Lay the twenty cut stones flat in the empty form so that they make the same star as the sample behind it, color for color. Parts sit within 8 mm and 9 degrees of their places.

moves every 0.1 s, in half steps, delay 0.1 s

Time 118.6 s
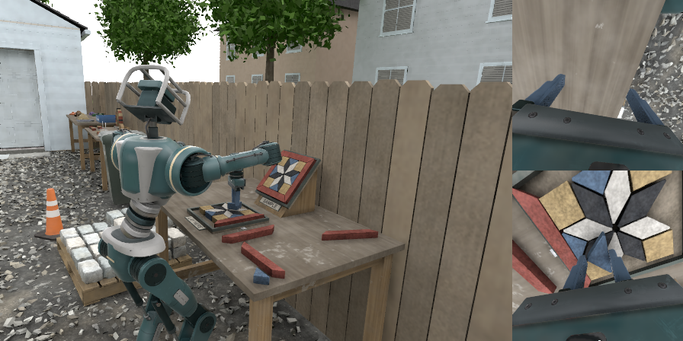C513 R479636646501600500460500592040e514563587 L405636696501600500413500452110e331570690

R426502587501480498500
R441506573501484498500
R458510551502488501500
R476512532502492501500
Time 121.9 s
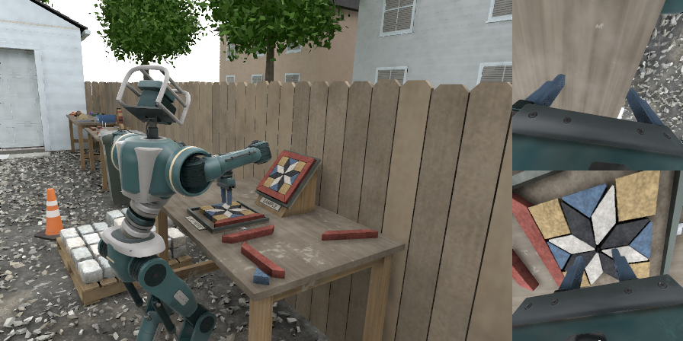C513 R476638643506600494446508584050e516562584 L405636696501600499413500452110e331570690

R568490385502500504500
R567490387503500503500
R567490387505500504500e534496354
R567490387505500504500
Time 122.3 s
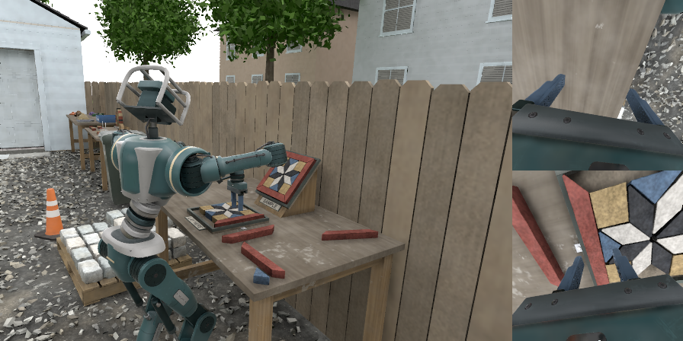C513 R490636619503600497446504584052e526561554 L405636696501600499413500452110e331570690

R562492393502500504500
R556494406500500503500
R543496429502500501500
R531498450
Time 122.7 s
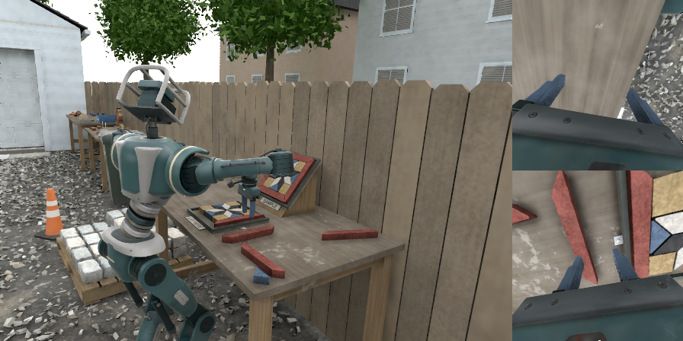C513 R502634598501600500446500584052e526565526 L405636696501600500413500452110e331570690

R518498471500500500500
hold
hold
R500500500
